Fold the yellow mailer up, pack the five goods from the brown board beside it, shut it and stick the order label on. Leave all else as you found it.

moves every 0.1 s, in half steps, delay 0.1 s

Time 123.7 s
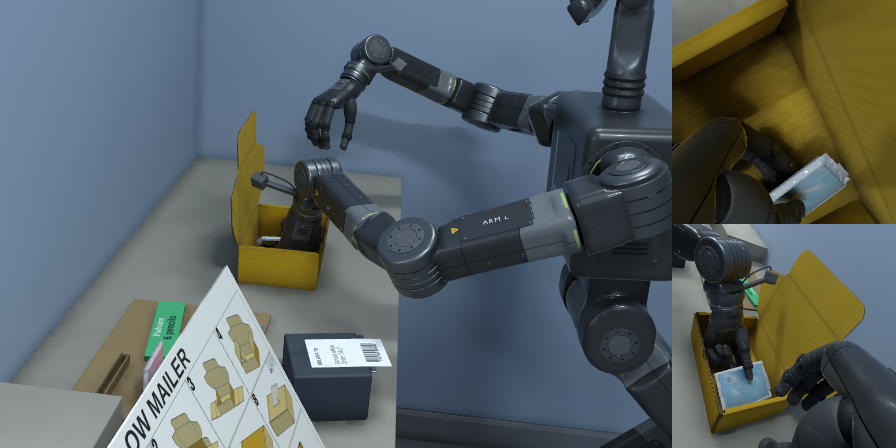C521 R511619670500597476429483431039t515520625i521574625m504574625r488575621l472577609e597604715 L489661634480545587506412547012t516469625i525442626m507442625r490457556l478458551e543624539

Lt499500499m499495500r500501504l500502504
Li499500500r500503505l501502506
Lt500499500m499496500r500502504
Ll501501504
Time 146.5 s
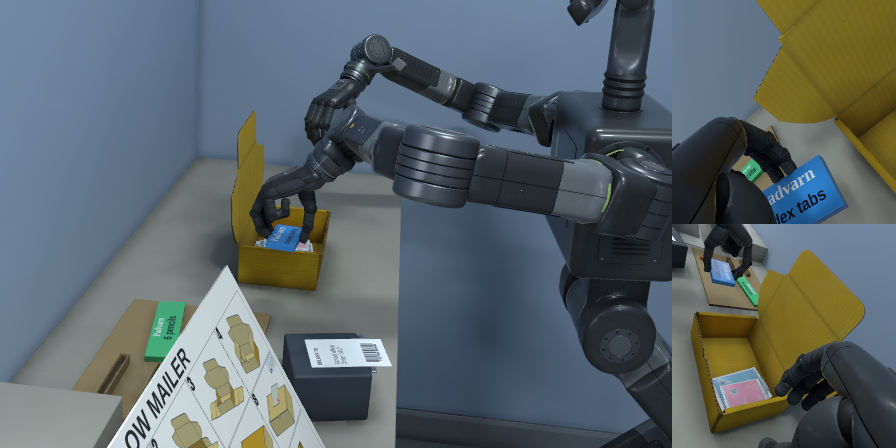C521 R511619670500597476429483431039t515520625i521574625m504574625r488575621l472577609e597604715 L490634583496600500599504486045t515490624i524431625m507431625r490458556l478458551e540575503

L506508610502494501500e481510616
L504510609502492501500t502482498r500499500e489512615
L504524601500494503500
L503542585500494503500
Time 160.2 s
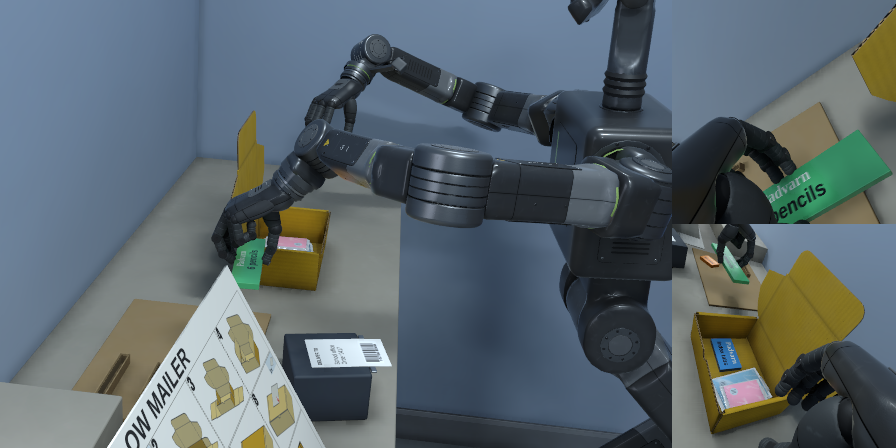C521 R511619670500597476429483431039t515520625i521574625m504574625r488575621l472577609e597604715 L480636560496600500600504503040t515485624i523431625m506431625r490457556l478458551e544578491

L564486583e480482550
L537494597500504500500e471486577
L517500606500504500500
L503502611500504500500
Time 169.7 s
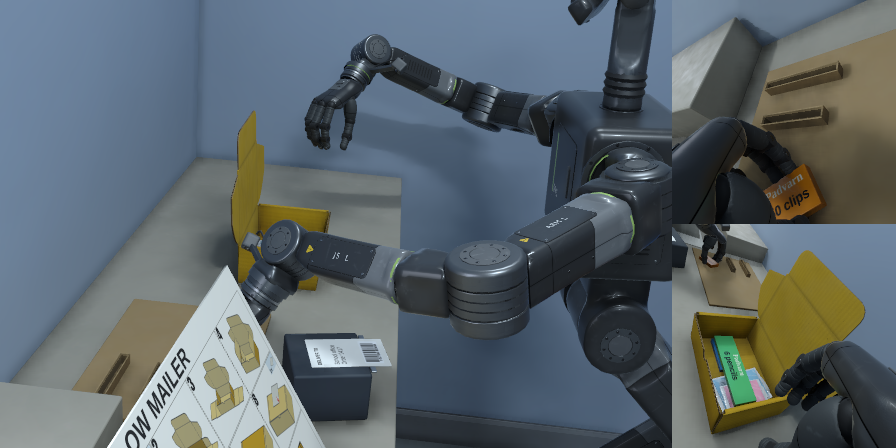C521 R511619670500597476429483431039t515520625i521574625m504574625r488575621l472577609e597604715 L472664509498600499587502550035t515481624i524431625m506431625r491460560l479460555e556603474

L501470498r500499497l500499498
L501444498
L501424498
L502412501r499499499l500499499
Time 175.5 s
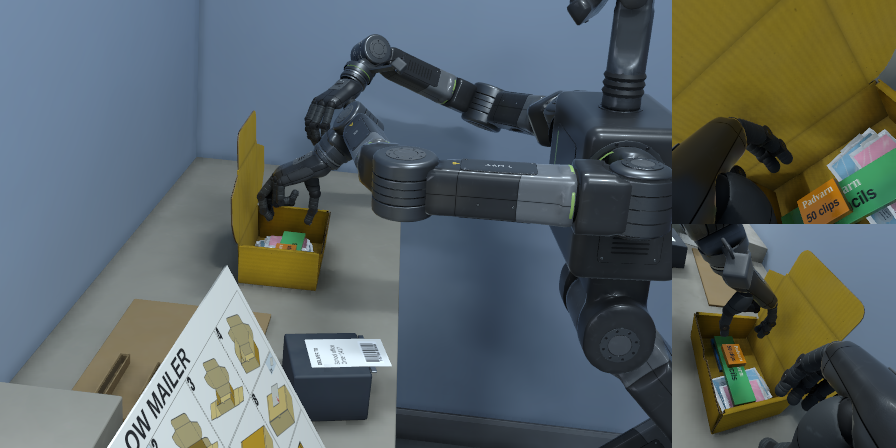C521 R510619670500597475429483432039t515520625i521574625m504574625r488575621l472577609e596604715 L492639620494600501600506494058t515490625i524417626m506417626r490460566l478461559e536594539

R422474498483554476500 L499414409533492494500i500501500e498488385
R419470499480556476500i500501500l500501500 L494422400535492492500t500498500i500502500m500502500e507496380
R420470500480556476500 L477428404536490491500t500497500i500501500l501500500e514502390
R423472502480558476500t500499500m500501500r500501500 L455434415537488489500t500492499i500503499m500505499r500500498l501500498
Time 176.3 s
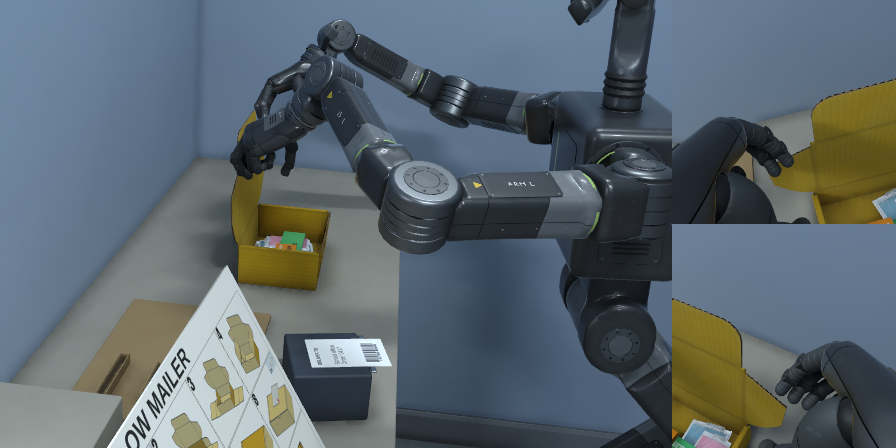C521 R481610670502587450400502499042t515518625i521575625m504576625r488576621l472578609e575599704 L479610592503590544599493508047t515484624i524421626m506422625r490460566l479461559e538592506

R454480499489536486500 L437482470521492494500t500492499i500505499m500504499r500500499l500500499
L477490487t500498500i500502500m500501500r500500501l500500501
Lt500493499i500504499m500504499r500500499l500500499
R506496499502500501500 Lt500504500i500499500m500499500r500500501l500500501
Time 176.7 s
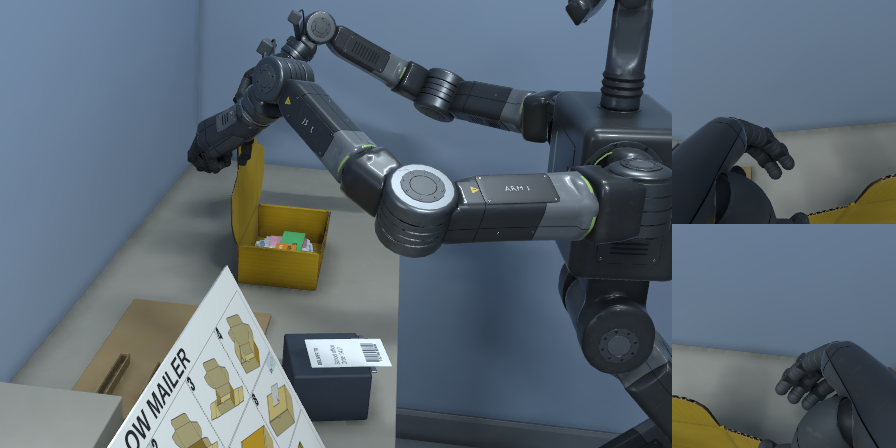C521 R470607670498582443404514523042t515518625i521576625m504576625r488576621l472578609e567595698 L464607586505582557598486511039t515479624i524425625m506425625r490460565l479461559e537593507

hold
Lt500505501i500497501
Lt500509502i500493502m500494501r500500503l500501501
Lt500516502i499483502m499485502r499498526l502503513
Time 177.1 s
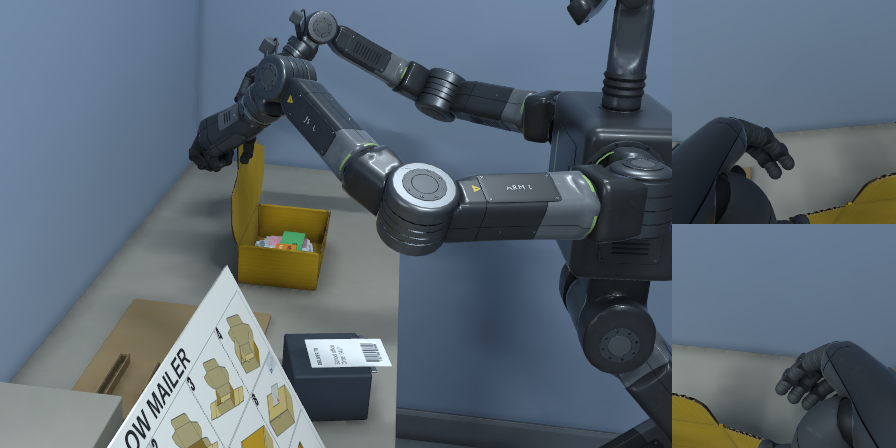C521 R471607670498582443404514523042t515518625i521576625m504576625r488576621l472578609e568595698 L465606587505582557598487512043t515482624i524424625m506425625r490460566l479461560e537592507

Lt500525499i498475499m499477501r497473551l499491538
Li497480498m498480500r496441551l493459547
Lt500515497m499484499r498441530l491438531
Lt500508498i499495498m499490498r500457506l492446507
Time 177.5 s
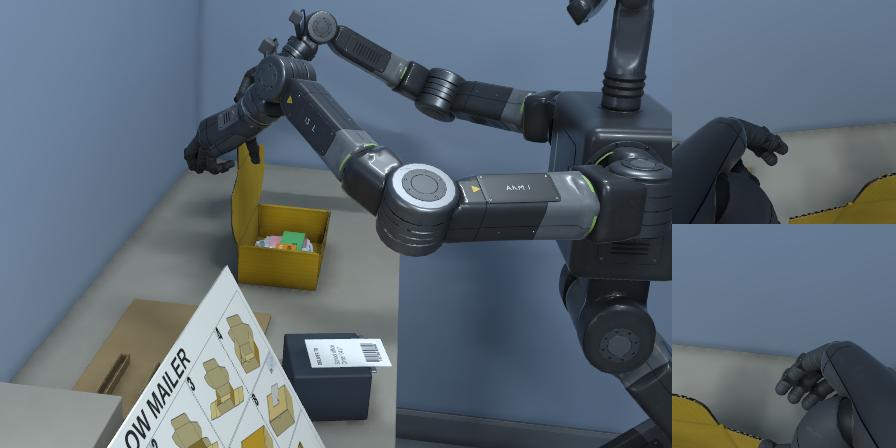C521 R471606670498582443404514523042t515518625i521576625m504576625r488576621l472578609e568595698 L465606587505582557598487512088t515504625i522400626m505404627r488438616l478454597e537592507

Li500497499m500494499l498470494
Lr500492499l501488495
Lm500499500
Ll501498499
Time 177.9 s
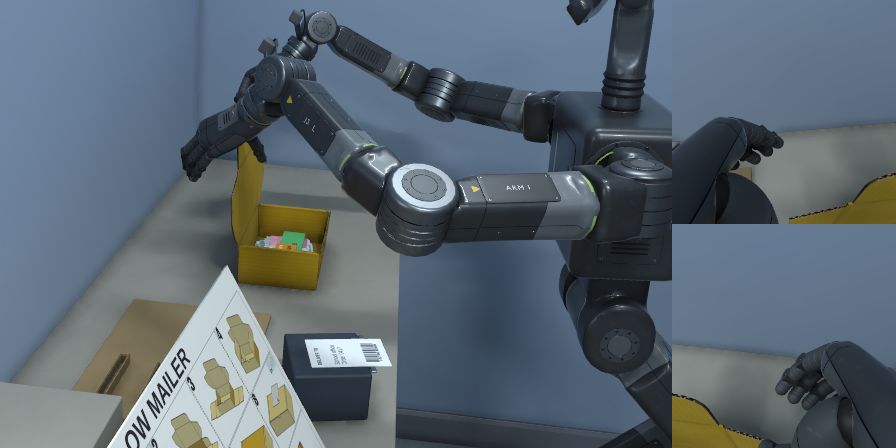C521 R471606670498582443404514523042t515518625i521576625m504576625r488576621l472578609e568595698 L465606587505582557598487512096t515512623i521394624m504394625r487395622l471398603e537592507

hold
hold
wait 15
R499520479t500501500r500499500l500499500 L504514511t500491502i500503501m500504500r500503500l500502501
R499544460501502498500t501506499i500498500m500499500r500497500l500497500 L505528522501498498500t500489501i500508501m500508500r500507500l500506503e498508512
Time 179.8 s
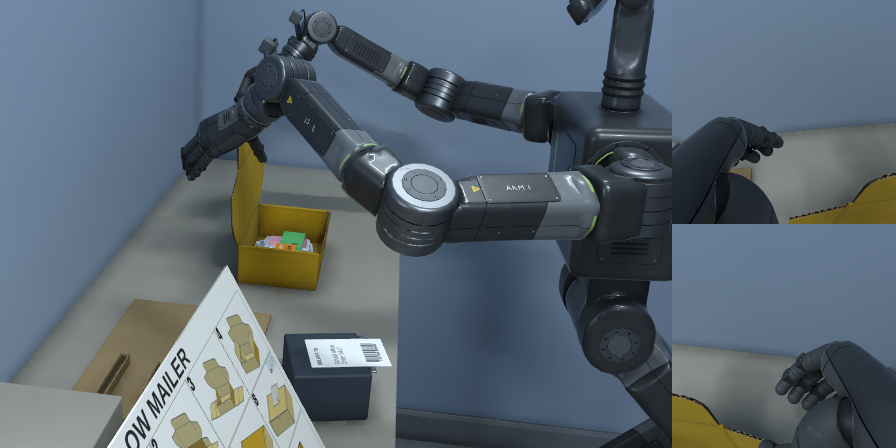C521 R471606670498582443404514523042t515518625i521576625m504576625r488576621l472578609e568595698 L465606587505582557598487512096t515512623i521394624m504394625r487394622l472396602e537592507

R499560448500504497500t500503500m500498500r500498500l500498500 L506540531t500484501i500511501m500513500r500511500l500508504
R499556450t500503500i500499500m500499500r500495500l500496500 L506536528500496500500t500487500i500513500m500512500r500511500
R501552452500504497500t500507499i500496500m500498500l500497500 L507538529498496499500t500487500i500512500m500512500r500511500l501505502
R501546454501506496500t500503500i500495500m500496500l500495500 L509536530500496497500t500487500i500512500m500512500r500511500l501507503
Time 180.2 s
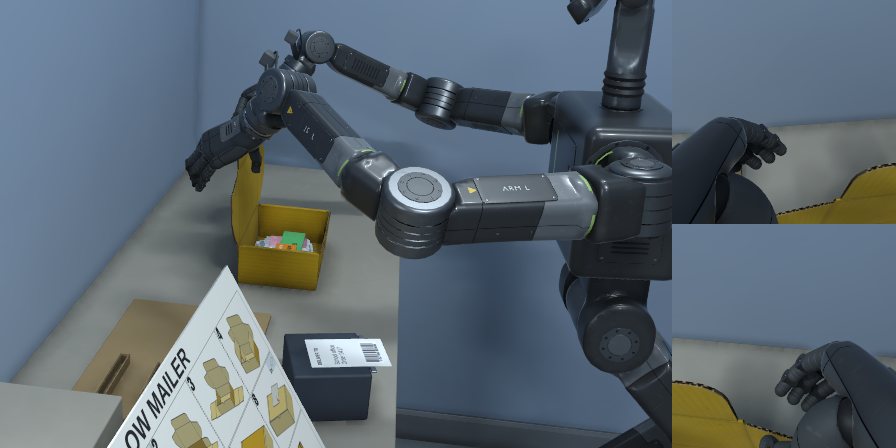C521 R470617662498582443404515525037t515522624i521574625m504574625r488573621l472575609e568601697 L465613592504582557598486513076t515497624i521406625m504406625r487404622l472403606e537595510

R501540460499508494500t500504500m500495500r500496500l500495500 L507536529501496498500t500487500i500512500m500512500r500511500l500512503
R503534464499510494500t500502501i500495500m500495500r499496500e497510495 L508538532501496498500t500489500i500512500m500512500r500511500l500515502
R505522475498522493500i500496500m500495500 L508540535501494496500t500491500i500512500m500512500r500512500l500513500
R506508489495534491500t500501500i500499500m500499500l500499500 L506536533501488493500t500492500i500512500m500512500r500512500l500510499
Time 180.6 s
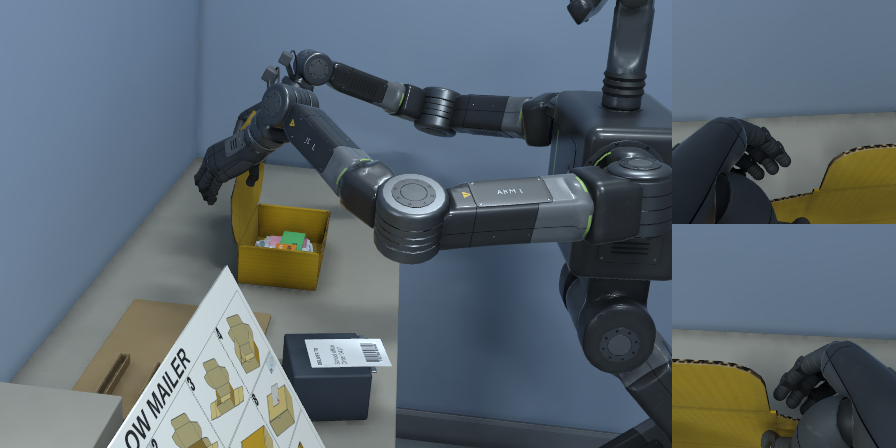C521 R470626654498582443406518530028t515526624i521569625m504570625r488568621l472569609e567604696 L466621599504582557597484516047t515482624i521421625m504420625r487418622l472416610e536599514

R507502501493542489500t500508498i500496499m500498499 L507526523502476491500t500499500i500505500m500505500l500507500
R507500503494546488500t499500500i500499500m500499500 L508514509503462490500t500497500i500502500m500501500r500507500l500508500
R509500502496546489500t500499500 L508506499504454488500t500501500i500502500m500502500r500503500l500502500e498494519
R507498501496546489500t500498500i500502500m500501500r500498500 L508502493506450487500t500497500i500504500m500505500r500504500l500504500
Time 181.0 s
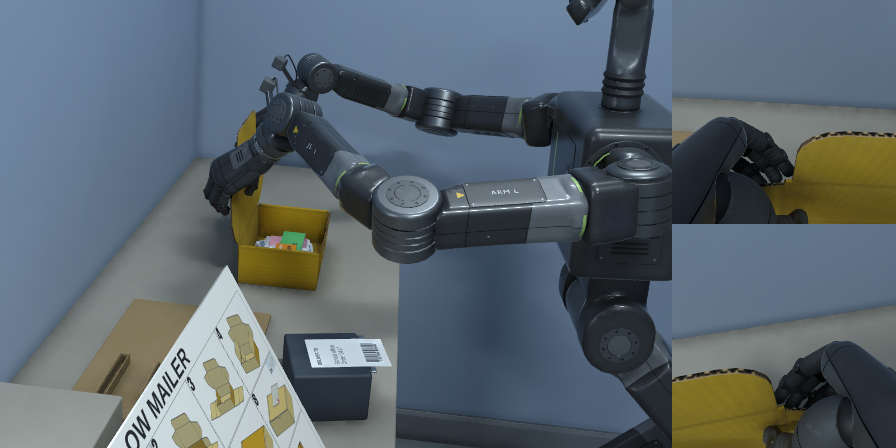C521 R470628653488580442419526553020t515530624i521565625m504567625r487566621l473569609e568604697 L467627604500581558593478530032t515477624i521430625m504429625r487430622l472427609e536601520

R508500499493546489500t501505499i500499500m500501500r500496500 L508500493506448487500t500496500l500500501
R508500499493546489500t502509498i500497499m500500499 L508500493506448487500t500495499m500500499l500501500
R510500498492544491500t503513497i500496499m500498499 L509500495506448487500t501490498i500504499m500500499r500504500l500501500
R510502498489546491500t503513497i500496499e490496490 L511502496507448488500t502485496i500507498m500501499l499501499
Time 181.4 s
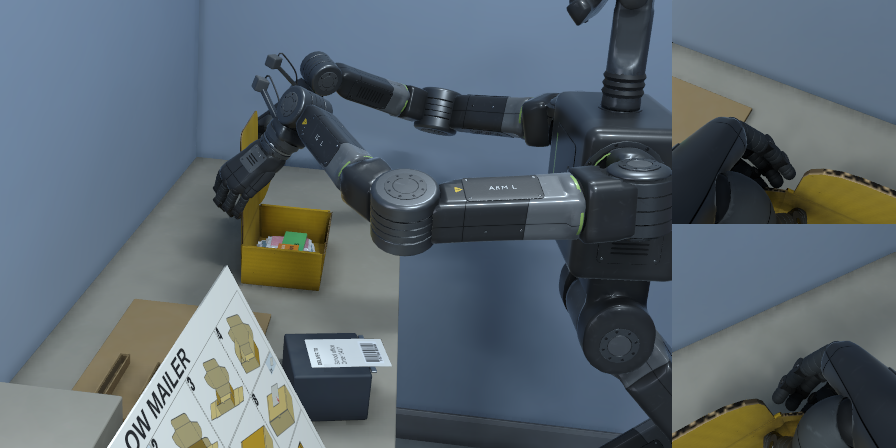C521 R471628654475579444441534574024t513527624i521565625m504567625r487564621l474570609e567604696 L468628603487579559575469559026t514475624i521434625m504434625r487434622l473428610e535600524

R511502496488546493500m500499500 L511502499510448490500t502485496
R509502495488546493500t503508498i500499500 L513502500512448492500t502486497i500505499m500504500r500504499
R511502493488546493500t503504499r500500499 L513502500513448490500t503490498l499501500
R510502490489546494500t502501500i500501501 L512502502513448490500t503494499i500501500r500502498e500496538
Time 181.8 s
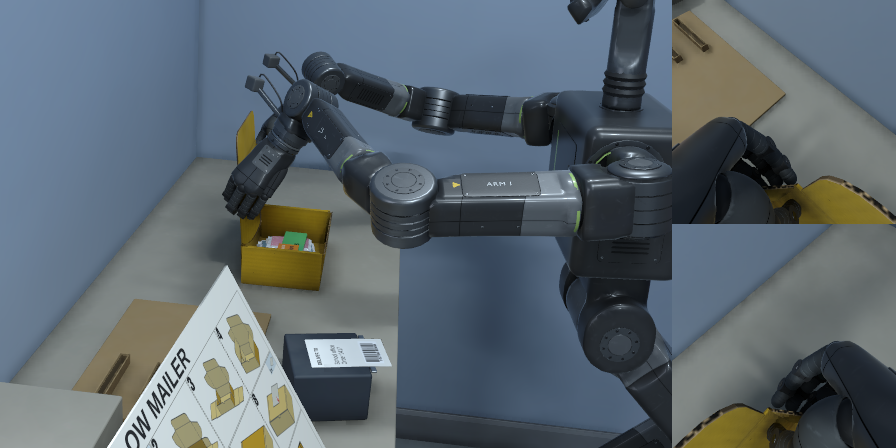C521 R472628654462577448468542585014t513534623i521561624m504566624r487566622l473569609e565604694 L469628603471577557547460578013t513466622i521441624m504435624r487434623l473429609e535600530

R512500489494546495500t502499501i500502501m500500501 L512502504508446493500t502498500i500498501r500501499
R510498485497546497500t502497501i500502501r500499500 L514502509504446495500t502501501i500499501r500503499e504482552
R511498480500546500500i500502500 L517500514501446498500t502502501i500498501r500502499e506470559
R511498480502544501500t501496501r500499500 L516500515500450500500t502503501e508462558
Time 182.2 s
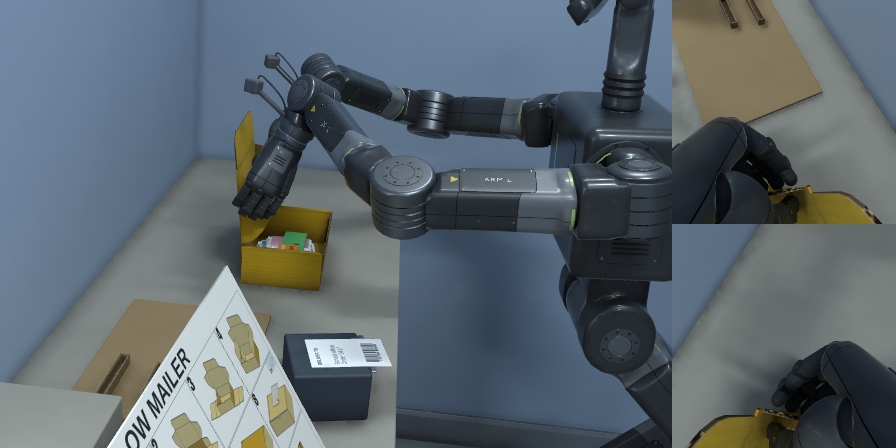C521 R474629654449576458498547588015t514534623i521563625m504566625r487568622l473569609e562605690 L471629603455576548514453587010t513463622i521440624m505436625r488432622l473429609e536599538

R508498483501528498500t501498501 L510498513500468500500t502504501e507472542
R503498490500512500500 L505498507t501504501m499502500r500501500
Lt501504501
Lr500500501
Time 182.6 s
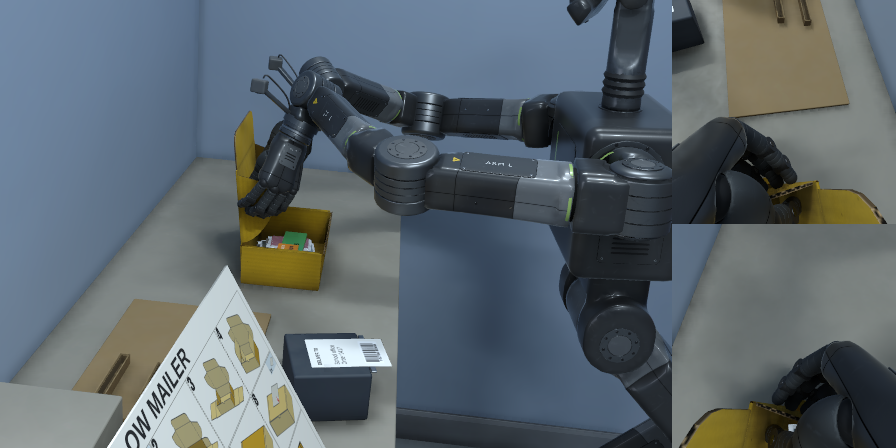C521 R475629652442576471516546587019t514532624i521564625m504567626r487569622l472569609e559605686 L472629604445576535493454588013t514465623i521439625m504435625r488433621l473429609e537593546

Rt501499500 Li500499501m500502500r500501500
Rt502505499i500497500m500497499 Lt501498500i500501500m500503499
R503498497t502514496i500493498m500495498r500497499l500499500 L506498499t501492498i500504499m500504499r500503499
R504500498t504524491i499488496m500492497r501495499 L505500497t502484495i500509497m500507498r500504499l500501500e498490493
R506500499t504524489i499487495m500491497l500498500 L507500495t503476490i499514495m501509497r500505499e498488490
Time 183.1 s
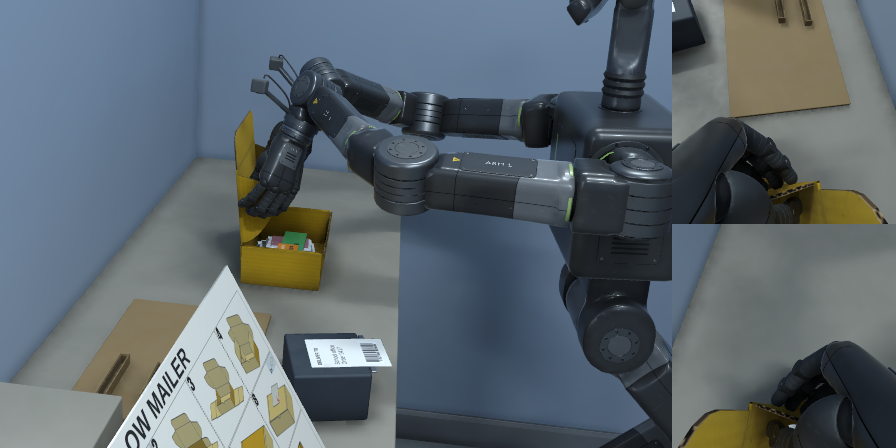C521 R475629652441576471517546587009t515540622i521561624m504566625r487568622l472568609e559605686 L472629604445576535493454588010t515463623i521440625m504436626r488433622l473429609e537593545

R506498499t502517492i499488496m500491497r500496499 L505500497t503480491i499512495m501508497r500504499
R507498501r500496499l500498500 L507500495t503481491i499511496m501510497r500504499l500501500
Rt503516492i500490497l500498500 Lm500510496r500505499
R503498500498500499500t504518491i500490497m500491497 Lt504480491l500501500
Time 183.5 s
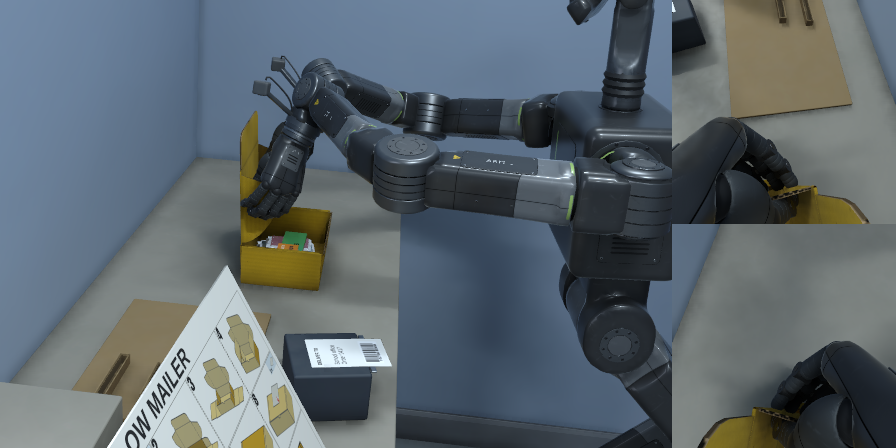C521 R476629653441576471516546587002t515543621i520557623m504564625r487567622l473566609e560605687 L473629603446576536493454588002t515458621i520445624m505438625r487435622l473430609e536592543

Rr500496499l500498500 Lt504479490i500510496l500501500
hold
hold
R515502497500498513500t504520490i500490496m500491497r500496499l500498500 L518506499503504513500e503570493
R531506497500494526500 L531508497504504527500e511616480
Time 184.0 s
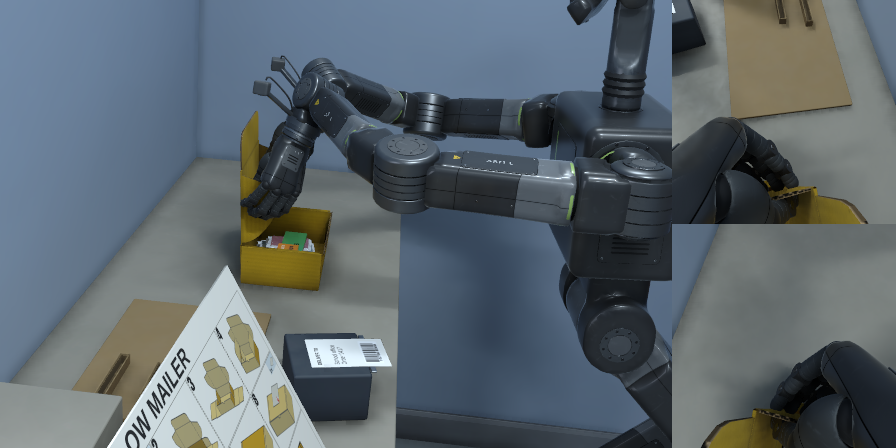C521 R476629653442576471516546587002t515543621i520557624m504564625r487566622l472565609e560605687 L473629603446576535494454589002t515459622i521445624m504438625r487435622l473431609e536592543

R541512497500492536500 L541514494505506535500e517628475
R541518497500492538500 L541518494505506538500e524612476
R541522497500492538500 L541522494504506539500t505478490m500509497r501505498l500501500e530602475
R539528496501492537500e564544536 L538528495503506538500e533594478
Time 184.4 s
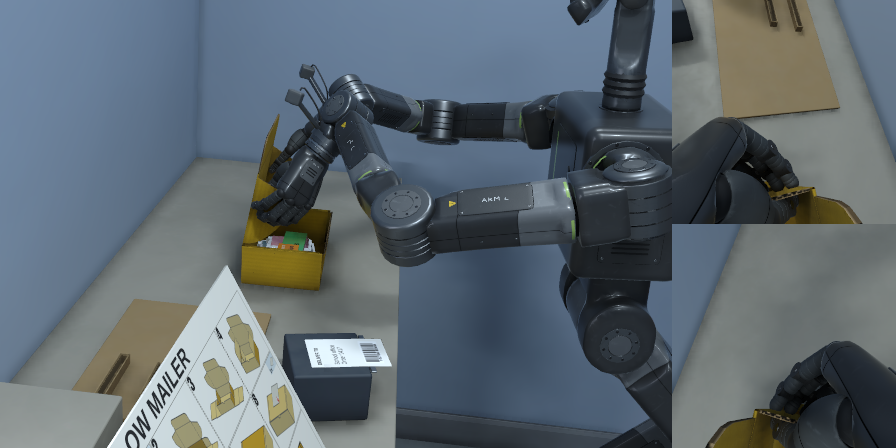C521 R482631653428562469502547588002t514543621i521556624m504563625r487566621l472564610e569611696 L479631603432563539508453588002t515459622i521445624m504438625r487435622l473431609e539614539

R534532496502492535500t505521490i499491497m500491497l500498500e563556527 L534532496501508537500e536588478
R532536495502492535500e565560519 L531536497502508535500e542586477
R529540495502492535500e567558516 L528540497502508535500e547582477
R525542495502492535500e566556510 L525542497502508535500e552578480
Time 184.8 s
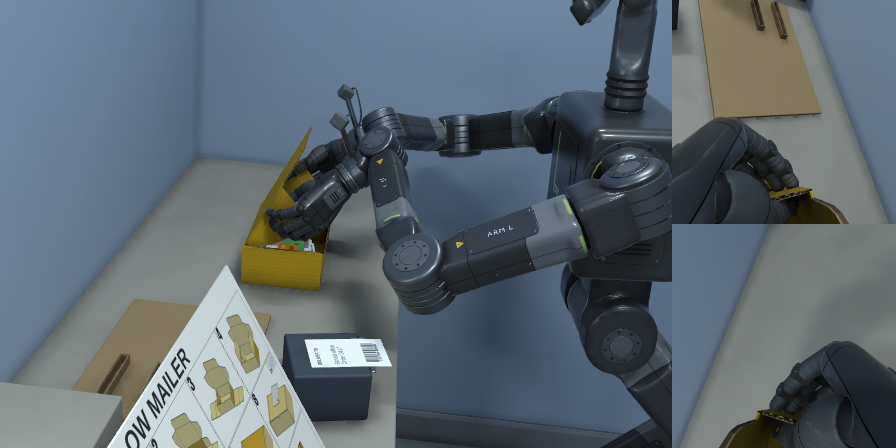C521 R489634653416542466486542589002t515542621i521556624m504563625r487565621l472564610e582620702 L486634602420543543524457587002t515459622i521446623m504438625r488436621l473432609e546631535

R517534495501494524500e547540505 L517534498501506524500t506477489i499507497r500504499l500501500e540556486
L506520499501504511500
hold
hold
